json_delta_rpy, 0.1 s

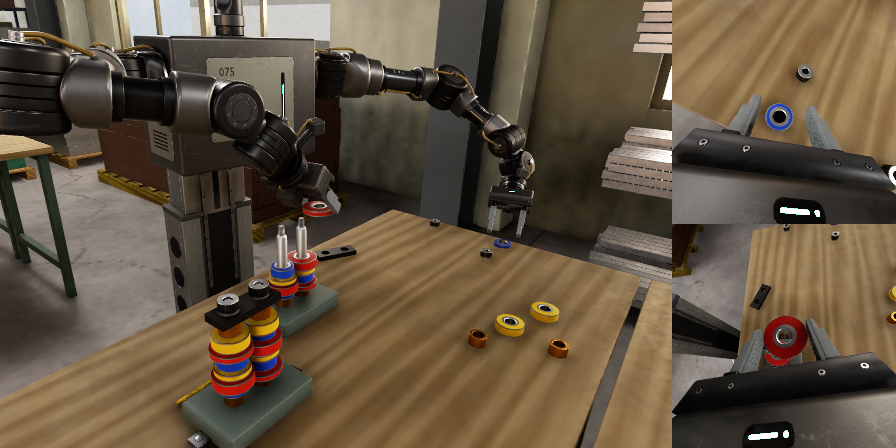R 396 -41 231, -23 71 -67, 95 32 0, 59. L 479 547 47, 30 -68 -66, -92 -40 0, 62. Base. Camera 1010 -574 518, -67 64 -37, 68 73 2

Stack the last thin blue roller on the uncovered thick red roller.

{"right": {"position": {"x": -6.8, "y": -19.5, "z": -0.7}, "rotation": {"roll": -0.4, "pitch": -0.1, "yaw": 0.9}, "grip": 0.45}}
